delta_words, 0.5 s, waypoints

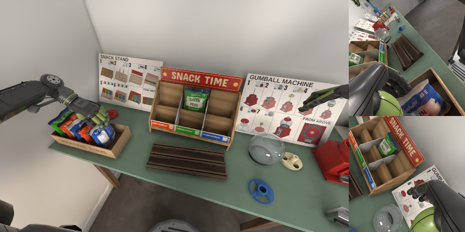R 374 245 219, -1 100 0, -31 0 95, 96, tips 15 -12 123, 21 106 124, 4 106 125, -13 107 122, -28 104 102. L -338 454 385, 13 99 -4, -95 14 26, 37, tips 15 -21 125, 21 -73 125, 4 -73 125, -13 -73 122, -27 -75 110. Base. Head 9 45. Camera 582, 0 71 70, 100 0 0

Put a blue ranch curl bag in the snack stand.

R right 1 down 1 tipaway 0 L right 2 down 11 tipaway 0 open 1t500501499i500500500m500499500r500500500l500500500 B500500501 E498499
